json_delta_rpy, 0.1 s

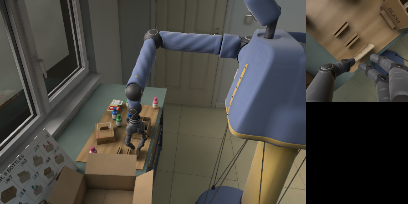R 672 128 100, 1 0 -100, -72 -69 -1, 24, tips 0 -16 176, 15 46 178, -15 15 178. Base. Camera 396 1185 1060, 14 -84 -52, -99 -17 1

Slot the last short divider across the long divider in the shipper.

{"arm": {"position": {"x": -0.3, "y": -0.1, "z": -7.6}}}
